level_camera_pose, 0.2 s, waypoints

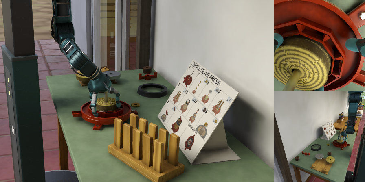R -135 659 1568, 7 98 18, -99 10 -14, 113, tips 0 -71 152, 48 28 152, -59 34 152. Base. Camera 723, 1 35 94, 100 -3 0
R466665642507598518401510486113t500500500i500500500m500500500 B500500500

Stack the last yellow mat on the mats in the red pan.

R466660642507598517402510485122t500501499i514508500m498501501
